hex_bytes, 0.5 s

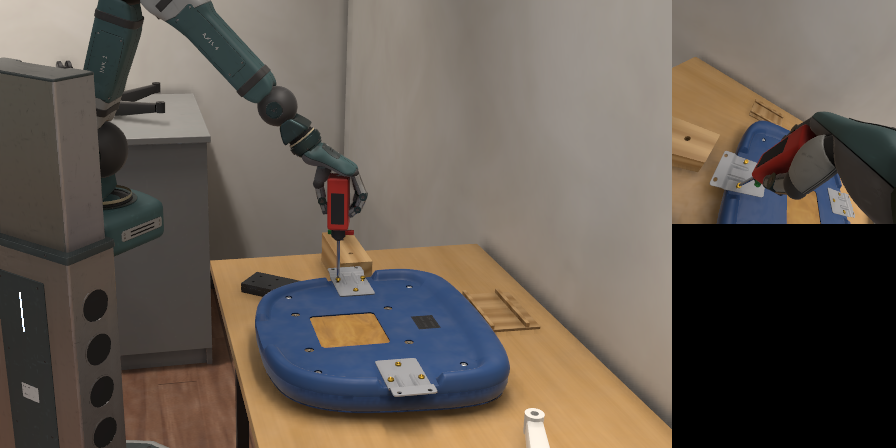R 21 563 1645, 4 100 1, 99 -4 -13, 36, tips 16 20 124, 21 70 125, 4 72 125. Base. Camera 787, 1 34 94, 100 -3 0

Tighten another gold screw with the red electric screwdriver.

7EA80285F7F481682CC91800800800800800800800800800800800800
